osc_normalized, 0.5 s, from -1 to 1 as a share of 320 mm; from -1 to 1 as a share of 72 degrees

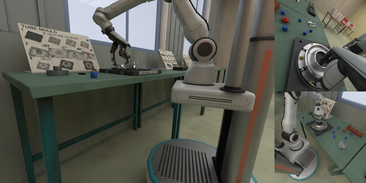R 549 -6 886, 4 5 -100, -81 -58 -6, 34, tips 22 29 177, 22 104 178, 9 64 89, -14 61 79, -31 59 72. Base. Camera 135 793 888, 33 -92 -21, -94 -34 3

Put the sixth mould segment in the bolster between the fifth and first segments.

[-0.087, -0.200, 0.251, -0.009, 0.000, 0.130, 0.21, -0.003, -0.044, 0.001, -0.001, 0.040, 0.001, 0.000, -0.001, 0.028, 0.001, -0.010, 0.036, -0.003, -0.003, 0.019, 0.000, 0.000, 0.000]
